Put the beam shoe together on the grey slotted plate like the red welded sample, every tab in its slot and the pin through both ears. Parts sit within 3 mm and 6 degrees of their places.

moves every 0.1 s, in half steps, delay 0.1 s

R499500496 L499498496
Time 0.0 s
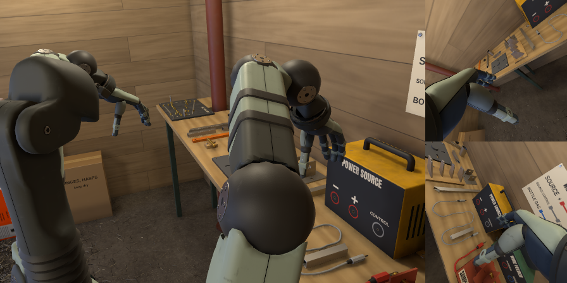C522 R545572396500600500572500569081t513490603i518589604m503590605r489590602e509545319 L442570462499600500428499431081t513510603i518411604m503411605r489410602e422540387

R499496496 L499496497
R501486498e501490503 L501486498e501490503
R501476498e501476503 L501476498e504476501
R499466497e504466501 L499466496e504464499
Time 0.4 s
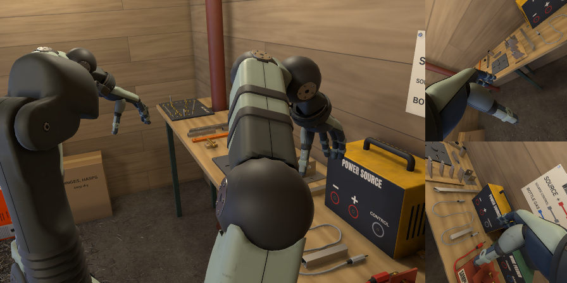C522 R545569396500600500572500569081t513490603i518589604m503590605r489590602e508542319 L442567462499600500428499431081t513510603i518411604m503411605r489410602e421538387

R499456496e501460503 L499456496e499460502
R499450496e496458507 L499446496e494458504
R499448497e493460508 L499446497e492460506
R499452497e496460505 L499452497e497458503
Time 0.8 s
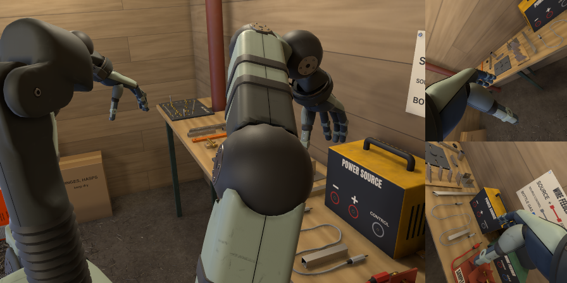C522 R545558396500600500572500569081t513490603i518589604m503590605r489590602e507533320 L442556462499600500428499431081t513510603i518411604m503411605r489410602e420528388

R501458496e502460501 L501458498e502460501
R501460496e502460501 L501458496e504460501
R501458496e501460503 L501456496e502458501
R499458496e501460503 L499458496e502460501
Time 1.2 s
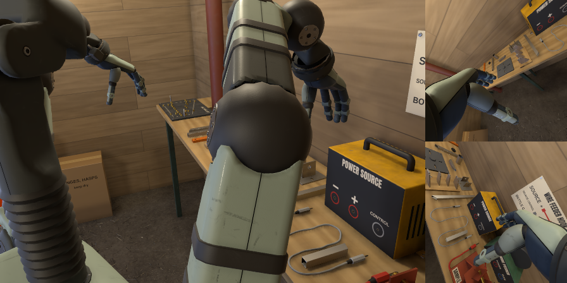C522 R545550396500600500572500569081t513490603i518589604m503590605r489590602e507526320 L442548462499600500428499431081t513510603i518411604m503411605r489410602e420521388

R499458497e501460503 L499458496e501460503
R499458497e501460503 L499458497e501460503
R499460496e502460501 L499458497e502460501
R501458496e501460503 L501456496e501460503
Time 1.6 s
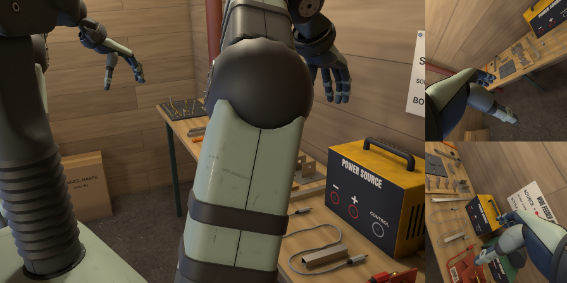C522 R545540396500600500572500569081t513490603i518589604m503590605r489590602e507515320 L442538462499600500428499431081t513510603i518411604m503411605r489410602e420510388

R501456496e501460503 L501456496e501460503
R499456496e501460503 L499456496e501458503
R499460496e502460501 L499460496e502460501
R499460496e502460501 L499460496e502460501
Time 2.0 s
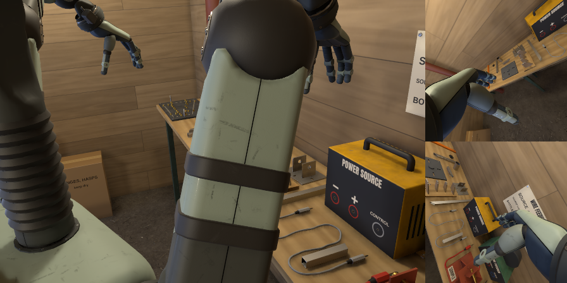C522 R545530396500600500572500569081t513490603i518589604m503590605r489590602e507505320 L442529462499600500428499431081t513510603i518411604m503411605r489410602e420500388

R499466496e505462497 L499464496e506460500
R501474496e511464493 L499472496e511464497
R501488496e508480496 L501486496e509480499
hold
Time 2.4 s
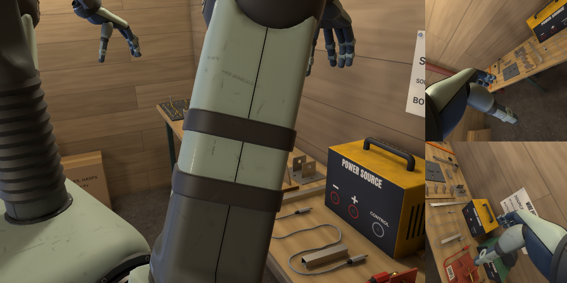C522 R545525396500600500572500569081t513490603i518589604m503590605r489590602e509498319 L442523462499600500428499431081t513510603i518411604m503411605r489410602e422493387

R499498497
hold
hold
hold
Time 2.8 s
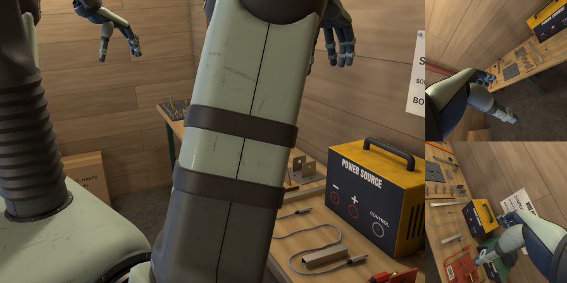C522 R545525396500600500572500569081t513490603i518589604m503590605r489590602e508498319 L442523462499600500428499431081t513510603i518411604m503411605r489410602e422493387

B500501500
B502505498
B504510496
B507515495
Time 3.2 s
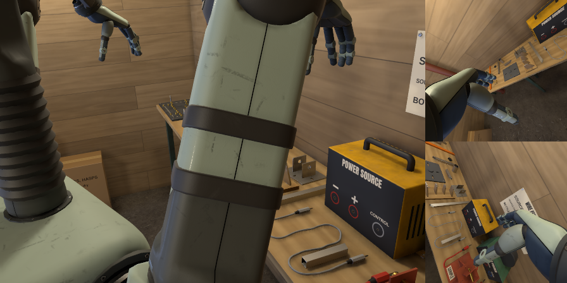C522 R545525396500600500573500569081t513490603i518589604m503590605r489590602e507498321 L442523463499600500427500431081t513510603i518411604m503411605r489410602e421493389

B509520493
B511525491
B513530490
B515534488
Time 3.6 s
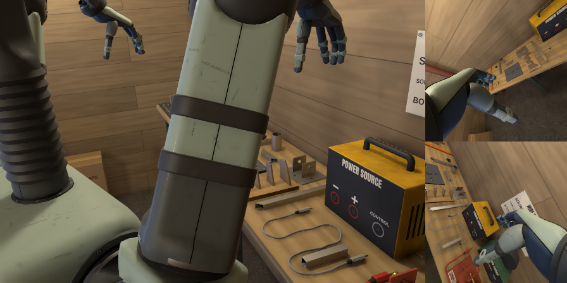C522 R543525406500600500574500567081t513490603i518589604m503590605r489590602e503498330 L442523475499600500426499433081t513510603i518411604m503411605r489410602e419493401

B516538486
B518543485
B520546484
B522549482
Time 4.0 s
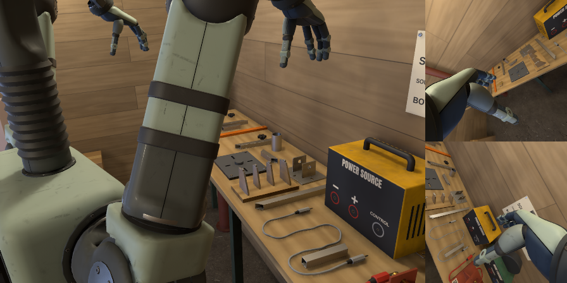C522 R539525419500600500577500563081t513490603i518589604m503590605r489590602e497498346 L442523493499600500423499437081t513510603i518411604m503411605r489410602e416493421

B523552481
B525556481
B526558480
B526559479
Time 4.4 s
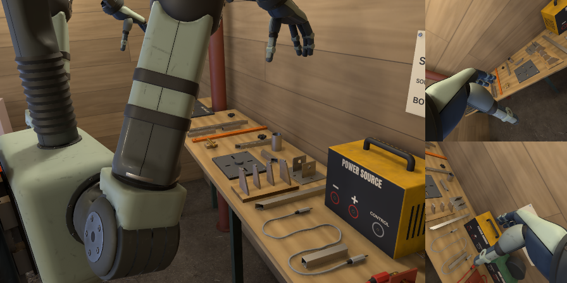C522 R536525439500600500581500559081t513490603i518589604m503590605r489590602e489498368 L443523518499600500419499442081t513510603i518411604m503411605r489410602e413493447

B527561478
B528563478
B529563478
B528562478
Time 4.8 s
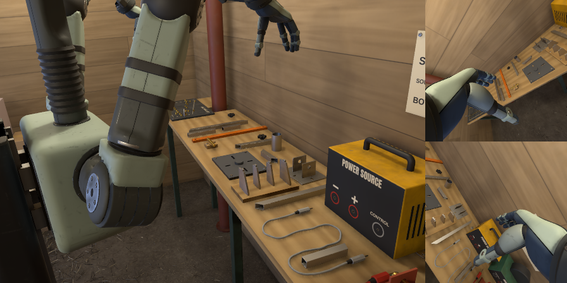C522 R534525461500600500585500553081t513490603i518589604m503590605r489590602e482498393 L446523546499600500415499447081t513510603i518411604m503411605r489410602e411493477

B528563477
B528562477
B528561478
B526559479
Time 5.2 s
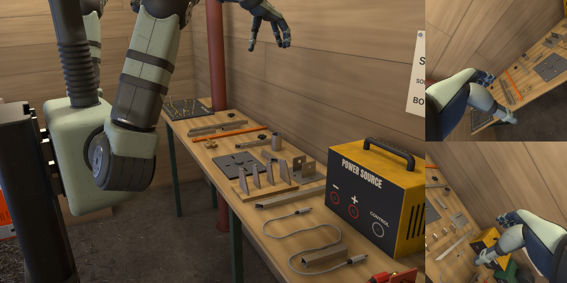C522 R533525483500600500588500547081t513490603i518589604m503590605r489590602e477498418 L452523574499600500412499453081t513510603i518411604m503411605r489410602e412493508

B525558480
B524556481
B524555481
B523550482
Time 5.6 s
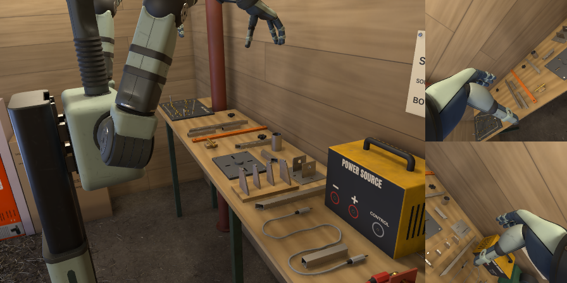C522 R534525502500600500591500541081t513490603i518589604m503590605r489590602e474498442 L458523599499600500409499459081t513510603i518411604m503411605r489410602e415493535

B521547483
B519544484
B518540485
B516536487
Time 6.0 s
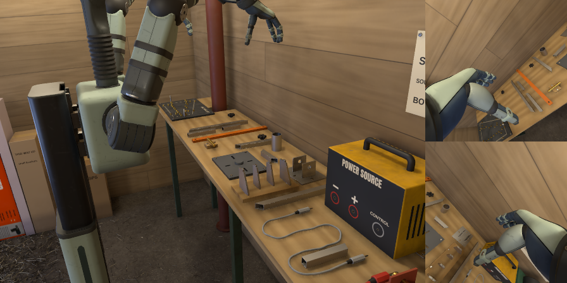C522 R535525517500600500593500537081t513490603i518589604m503590605r489590602e473498456 L464523616499600500407499463081t513510603i518411604m503411605r489410602e417493551

B513531489
B511527491
B510522493
B508517494
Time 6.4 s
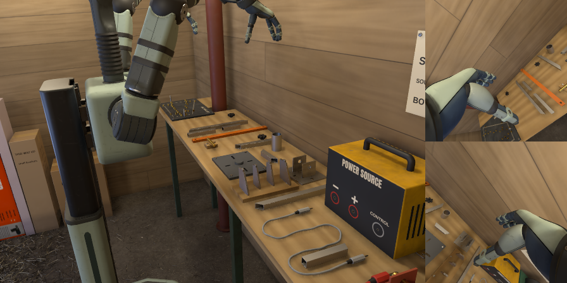C522 R536525528500600500594500534081t513490603i518589604m503590605r489590602e472498472 L469523630499600500406499466081t513510603i518411604m503411605r489410602e420493569

B505512495
B503507497
hold
hold
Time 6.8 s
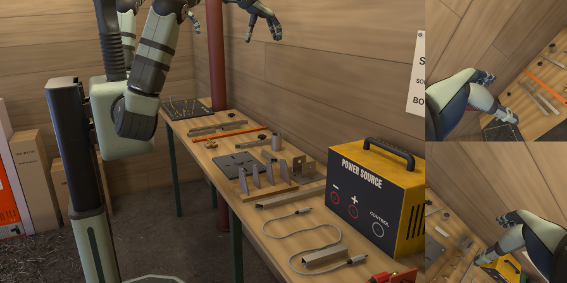C522 R537525530500600500594500533081t513490603i518589604m503590605r489590602e472498475 L471523633499600500406499467081t513510603i518411604m503411605r489410602e421493573

hold
hold
hold
hold
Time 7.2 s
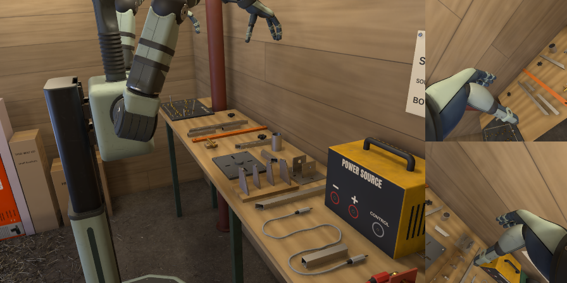C522 R537525530500600500594500533081t513490603i518589604m503590605r489590602e472498475 L471523632499600500406499467081t513510603i518411604m503411605r489410602e421493573

hold
hold
hold
hold
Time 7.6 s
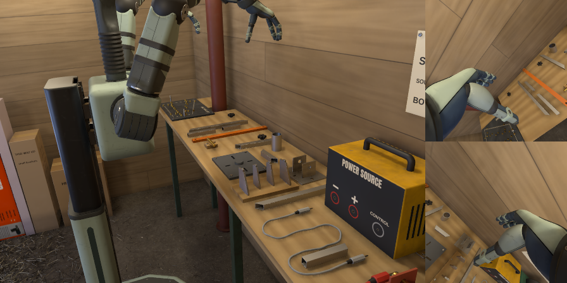C522 R537525530500600500594500533081t513490603i518589604m503590605r489590602e472498475 L471523633499600500406499467081t513510603i518411604m503411605r489410602e421493573

Li501500500r500511501
Lm501500500r500539494
Li502500500m502500500r501551474
Lr502540458
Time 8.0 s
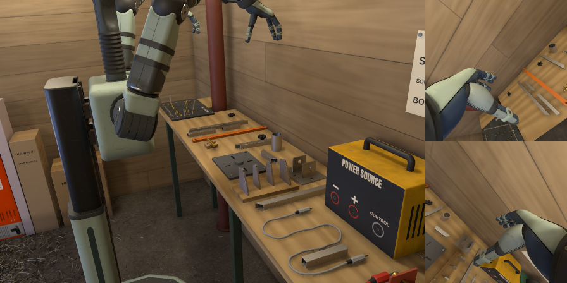C522 R537525530500600500594500533081t513490603i518589604m503590605r489590602e472498475 L471523633499600500406499467081t513510603i519411604m504411605r490448595e421493573

Lr502518461
Lr501504479
hold
Lr500500497
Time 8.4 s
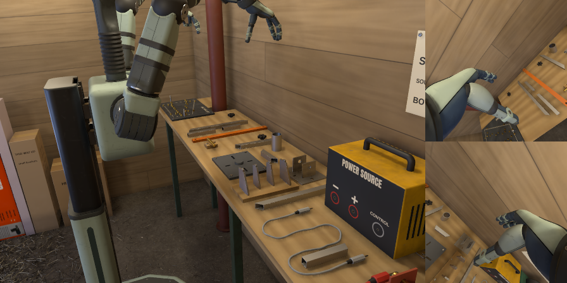C522 R537525530500600500594500533081t513490603i518589604m503590605r489590602e472498475 L471523633499600500406499467081t513511603i520411604m505411605r492466557e421493573

hold
Ri501500500r500489501 Lr500500499
Rm501500500r500467495
Ri502500500m502500500r501449473
Rr502457459
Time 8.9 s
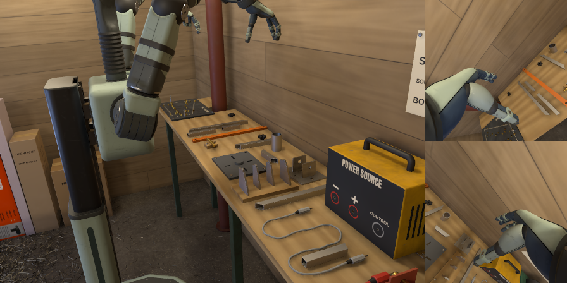C522 R537525530500600500594500533081t513490603i519589604m504590605r490554595e472498475 L471523633499600500406499467081t513511603i520411604m505411605r492466556e421493573

Rr502479460
hold
Rr500501492
Rt500501500i500497501m500499500r500500498 Lt500499500i500503501m500501500
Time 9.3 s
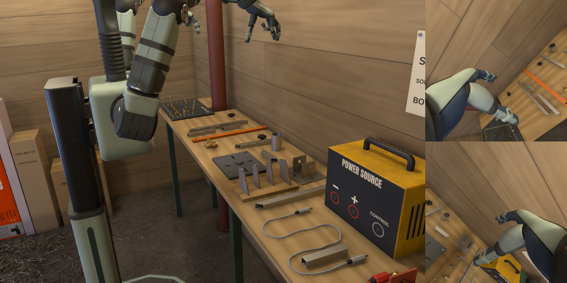C522 R537525530500600500594500533081t513489603i520589604m505590605r492534556e472498475 L471523633499600500406499467081t513511603i520411604m505411605r492466556e421493573

R501516490t500504501i500493501m500496500 L510510489500502500500t500496501i500507501m500504500
R506542483500498500500t500507501i500490501m500493500 L528528478500506500500t500493501i500507501m500508500e518500477
R511564474t500509501i500490500m500490500 L546544465500510500500t500492501i500505500m500505500e530504468
R513580466502498501500t500510501i500490500m500489500 L558554454502514501500t500494500i500503500m500505500
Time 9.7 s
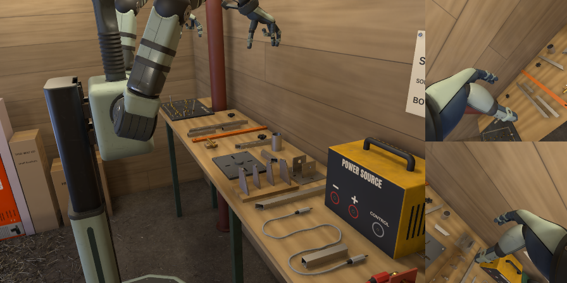C522 R538533528500600500594500534071t513496604i520578606m505583605r492534556e477499467 L477529629499600500404499471073t513504604i520419605m505417605r492466556e425494569

R513586466502496501500t500511500i500490500m500489500 L562560453502514501500t500498500i500501500m500501500
R513586468500496500500t500511500i500489500m500489500 L560562455501514498500t500493501i500504500m500505500r500500499
R510588470500496500500t500510500i500489500m500489500 L559562456499514497500t500499500i500501500m500502500r500501500e537512477
R510586470501496498500t500510500i500495500m500489500 L558560458500514500500t500501500r500500501e531512483
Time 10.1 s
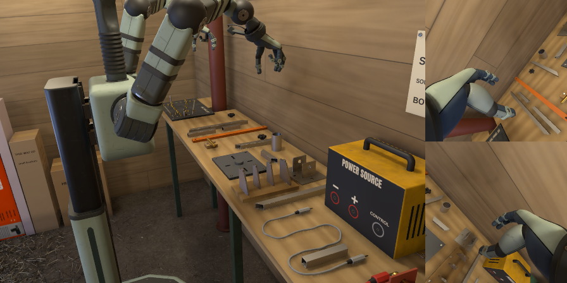C522 R542553521499600500593500537045t513509605i520565606m505569605r492534556e485504454 L491543619499600500402499482064t513498605i520422605m505421605r492466555e435496562

R510586470501496498500t500510500i500495500m500495500 L558562458500514500500t500502500r500500501
R512588470500496500500t500503500m500495500 L559562456501514498500t500501500
R515588469t500503500 L561562457501514498500
R513588468500496500500t500502499i500498499 L561562457500514500500
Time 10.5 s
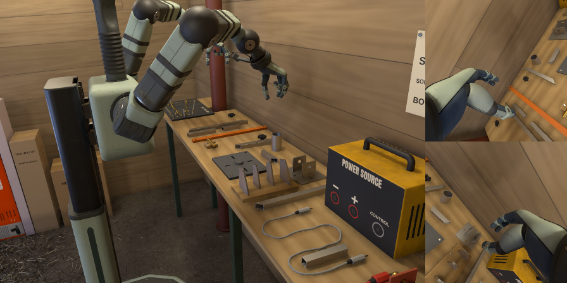C522 R545573514500600500592500539032t513516605i520560606m505561605r492534556e492512445 L505557610499600500400499493067t513500605i520421605m505421605r492466556e444501558

R512588470t500500499i500499500 L559562456500516500500
R512588470500496500500t500501500i500501500e534546473 L558560458501514498500e533520503
R510588470i500501500e534550475 L561562457501514498500e523514512
R510588470500496500500e528548478 L559562456500514500500e520512523
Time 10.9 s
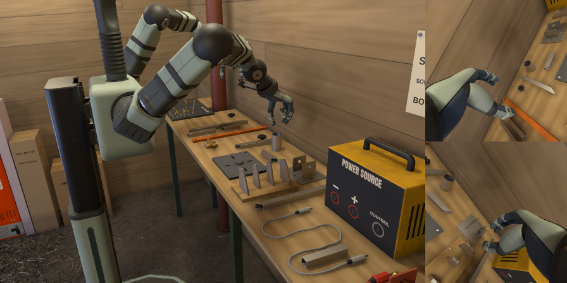C522 R548591508500600500591500542030t513518604i520560605m505560605r492534556e497518440 L517570602499600501400499503067t513500605i520421605m505421605r492466556e450504558

R510582476t500501500e527546484 L558562458500514500500e520514530
R506580481500498500500 L558562458501514498500e524518535
R504568489 L560562461501514498500e535528529
R500550494 L560560461501514498500e541538529
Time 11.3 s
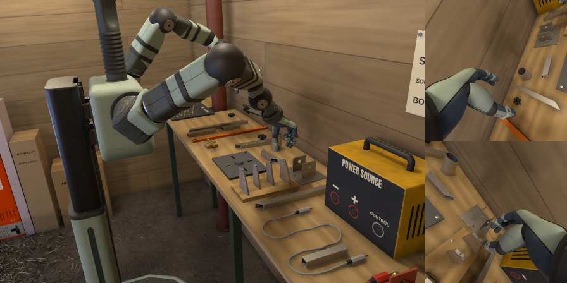C522 R551611503500600500590500543029t513519604i520560605m505560605r492534556e504530436 L533586591499600501401499516067t513500605i520421605m505421605r492466556e456509565

R499530497 L560562459499514497500e546546526
R497510501 L558562458498514499500e551554517
L558562458500514500500e553562511
L558564458501514498500
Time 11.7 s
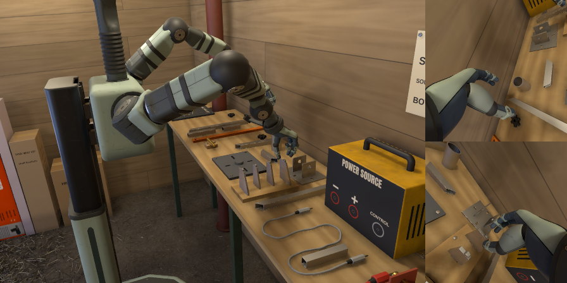C522 R551615503500600500590500543029t513519604i520560605m505560605r492534556e505532436 L547600582499600500404499526067t513500605i520421605m505421605r492466556e467520569

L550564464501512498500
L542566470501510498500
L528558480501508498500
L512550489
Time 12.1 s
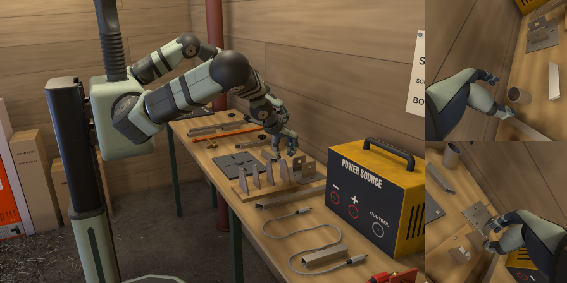C522 R551615503500600500590500543029t513519604i520560605m505560605r492534556e505532436 L557615575500600500406500534067t513500605i520421605m505421605r492466556e475534570

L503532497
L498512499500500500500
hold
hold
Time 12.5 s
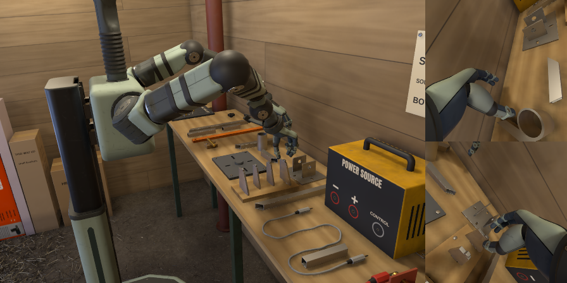C522 R551615503500600500590500543029t513519604i520560605m505560605r492534556e505532436 L558619575500600500406500534067t513500605i520421605m505421605r492466556e476537571

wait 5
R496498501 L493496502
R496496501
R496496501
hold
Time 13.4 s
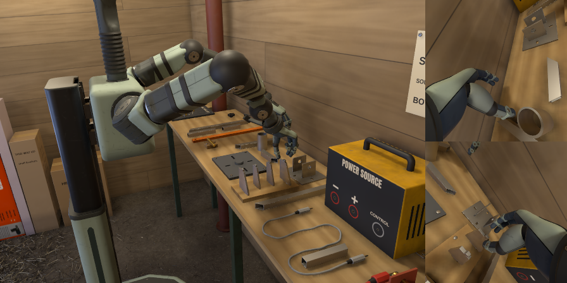C522 R551615503500600500590500543029t513519604i520560605m505560605r492534556e505532436 L557619575500600500406500534067t513500605i520421605m505421605r492466556e476536571

hold
L476496502
L456494506500498500500
L444492509e480462504
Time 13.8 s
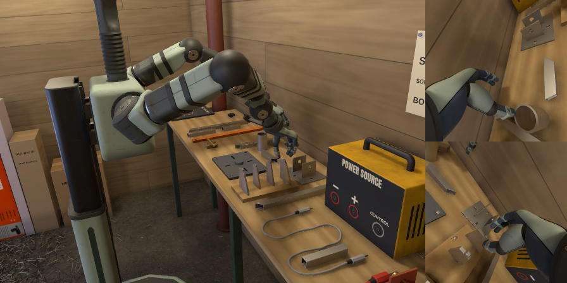C522 R551615503500600500590500543029t513519604i520560605m505560605r492534556e505532436 L554618575500600500406500534067t513500605i520421605m505421605r492466556e475535570

L442496508500498500500e478462516
L451498507498498499500e482470517
L465500505498498499500e488482511
L480500504
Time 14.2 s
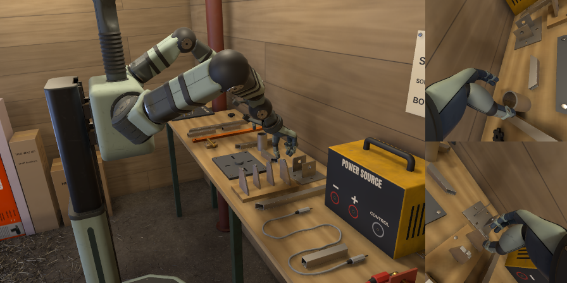C522 R550615503500600500590500543029t513519604i520560605m505560605r492534556e505532436 L543618577500600500405500532067t513500605i520421605m505421605r492466556e470525571

hold
hold
hold
hold
R496510499 L497516503t500498500i500503500m500504500
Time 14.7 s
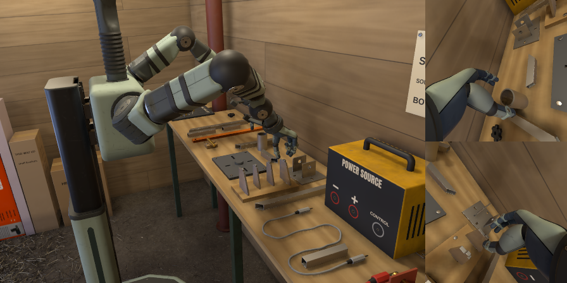C522 R550615503500600500590500543029t513519604i520560605m505560605r492534556e505532436 L542618577500600500405500532067t513500605i520421605m505421605r492466556e469524571

R497524497501500498500 L497532503499502502500t500496500i500504500m500505500
R497530497 L499536504i500504500m500505500
R498530499 L499532502t500496500i500504500m500505500
R497526501 L497528501t500496500i500504500
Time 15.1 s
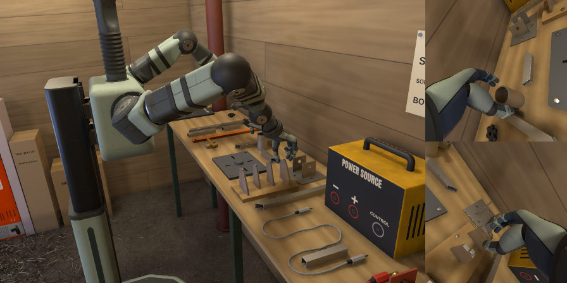C522 R550620502500600500590500543029t513519604i520560605m505560605r492534556e507535436 L542624577499600499406499533059t513497605i520425605m505426605r492466556e472529573

R496522501 L496526499
R496512501 L496516501t500496500m500502500r500500499
Lt500501500m500501500
Lt500499500i500501500m500501500
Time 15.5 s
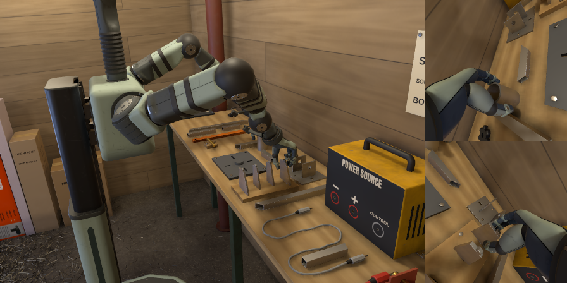C522 R550624502500600500590499543029t513519604i520560605m505560605r492534556e508537437 L542629577499600499406499533051t513493605i520429605m505429605r492466556e473531573

Li501500500m500499500
hold
L498498499
hold
Li499500500
Li499502500m500502500
Lt500496500i500505500m500505500
L497500501
Lt500496500i500505500m500505500
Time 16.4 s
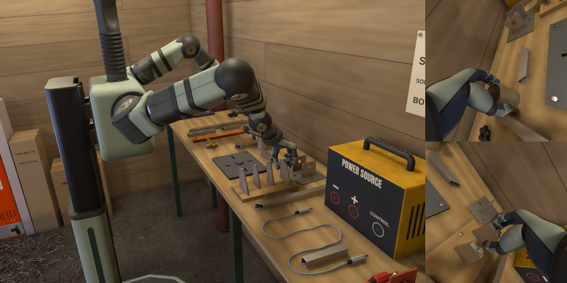C522 R550624502500600501590499543029t513519604i520560605m505560605r492534556e508537437 L542629577499600500406500533049t513492605i520431605m505430605r492466555e473531573

Lt500496500i500505500m500505500
Lt500496500i500505500m500505500
Lt500496500i500505500m501500500
Lt500501500i500506500m500499500
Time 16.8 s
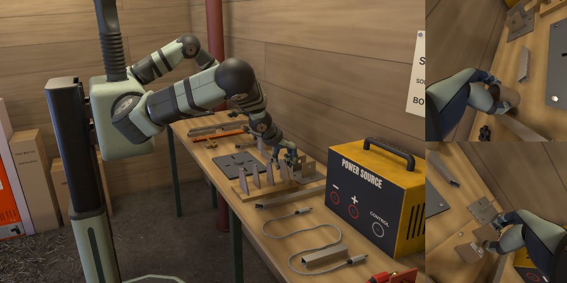C522 R550624502500600501590499543029t513519604i520560605m505560605r492534556e508537437 L542629577499600500406500533038t513487605i520438606m505435606r492466555e473532573

Lt500496499i499502499m500503499
Lt500490499i499504499m500506499r500500498
Lt500489498m500506499
Lt500491499m500504499r500500497
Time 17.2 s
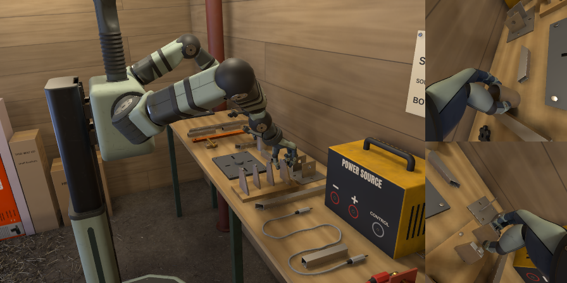C522 R550624502500600501590499543029t513519604i520560605m505560605r492534556e508537437 L542629577499600499406499533036t513486605i520439605m505436605r492466554e473532573

L497494501t501490498i500505499m500505499
L498474499t501488498m500506498r500500498
L495452496501502498500i499506499r500500498
L480440477501506498500t501486498i499507499m500507498r500500498
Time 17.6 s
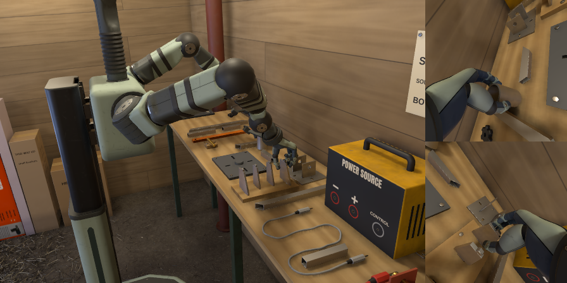C522 R550624503500600500590500543029t513519604i520560605m505560605r492534556e508537437 L542624577500600500406500534036t513486604i520439605m505436605r492466551e472528572

L462442456500510500500t501484497m500508498r500500498e471450480
L446462435500514500500t501483497i499508499r500499498e468454483
L437486422500518500500i499508498r500499498e472464490
L435498417500520500500e475470494
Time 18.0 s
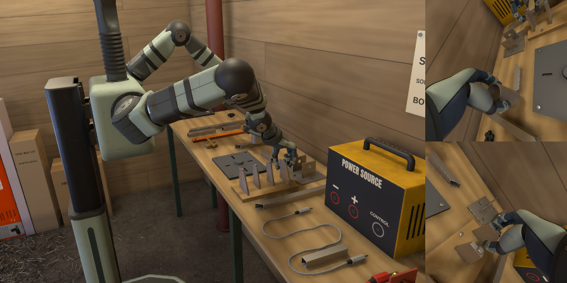C522 R550624502500600501590499543029t513519604i520560605m505560605r492534556e508537437 L532617563500600500410500543035t513485605i520439605m505436605r492465548e464517568

L433498416500520500500e478474490
L434502419500520500500r500499499e481480481
L439506425500518500500e489488490
L455520447500514500500e503502499
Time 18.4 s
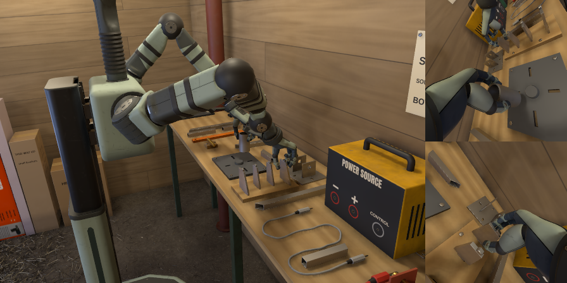C522 R550624502500600501590499543029t513519604i520560605m505560605r492534556e508537437 L518618545500600500417500556035t513485605i520439605m505436605r492464547e460512565

L473530472499508502500e517516499
L487522489
L496506499
hold
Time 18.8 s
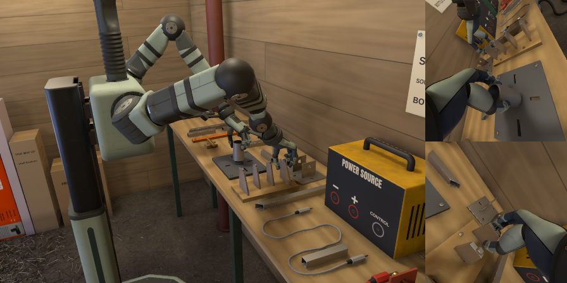C522 R550624502500600500590500543029t513519604i520560605m505560605r492534556e508537437 L515622541499600500419499559035t513485605i520439605m505436605r492464547e462514564

hold
hold
hold
hold
hold
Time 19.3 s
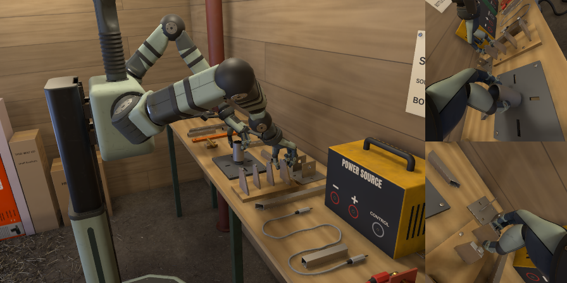C522 R550624502500600501590499543029t513519604i520560605m505560605r492534556e508537437 L515622541499600500419499559035t513485605i520439605m505436605r492464547e462514564

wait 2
L500498500
hold
L497498501
hold
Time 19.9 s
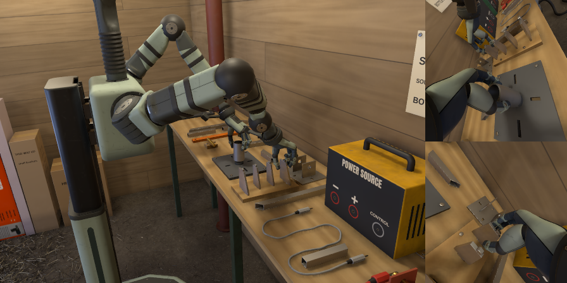C522 R550624502500600501590499543029t513519604i520560605m505560605r492534556e508537437 L515622541499600500419499559035t513485605i520439605m505436605r492464547e462514564

L497498501501500498500
L496502501503500497500
L494506498506500496500e503504499
L496508499506500496500e505506504
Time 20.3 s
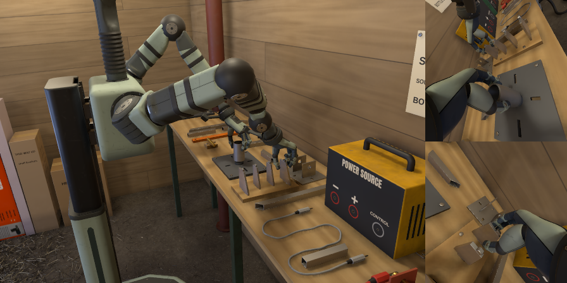C522 R550624502500600501590499543029t513519604i520560605m505560605r492534556e508537437 L515623541500600502419499559035t513485605i520439605m505436605r492464547e462514564

L497508501503500497500e508508509
L497508501e509510511
R497498501 L497510501t502484497m499509498r500499500e509510509
L498510499
